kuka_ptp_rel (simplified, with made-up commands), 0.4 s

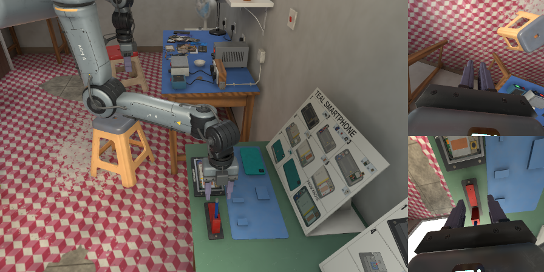R joints 1 0 69 89 38 -89 33, 133 -613 82, 0 0 -100, 64 -77 0, 50. L joints 74 18 -102 85 -72 -13 119, 455 70 191, -1 0 -100, 62 79 -1, 15. Torso joints 643. Base. Camera -405 -906 721, 68 44 -58, 56 -83 3

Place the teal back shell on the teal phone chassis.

R: PTP_REL {A1 4.68, A2 3.43, A3 -10.40, A4 -7.99, A5 3.86, A6 3.27, A7 7.48}
R: GRIP(91.5)
